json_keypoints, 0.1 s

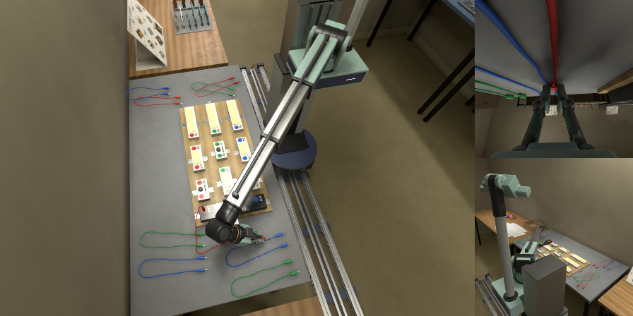R 793 -515 23, 8 69 -72, -99 12 0, 12. Base. Camera 1033 -663 1096, -50 12 -86, 22 98 0
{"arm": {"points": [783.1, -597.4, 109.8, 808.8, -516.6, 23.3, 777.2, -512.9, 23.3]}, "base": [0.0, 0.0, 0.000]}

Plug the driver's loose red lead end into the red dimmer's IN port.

{"arm": {"points": [779.4, -596.5, 110.3, 799.0, -515.0, 23.8, 779.1, -512.7, 23.8]}}
